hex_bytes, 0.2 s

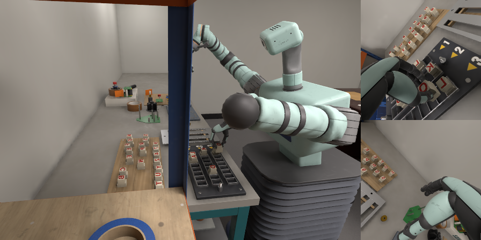R 15 147 1042, 0 100 0, -99 0 -15, 81, tips 13 -10 103, 18 89 104, 3 90 105. L 165 402 735, 1 100 0, 99 -1 14, 17, tips 13 -24 104, 18 -54 105, 3 -54 105. Base. Camera 470, 1 37 93, 100 -2 0

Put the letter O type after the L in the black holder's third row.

8008008008008008000008008008008008008008008008007FB7FC8C0839822881F877FE82280D7F67ED80C800800800800800800
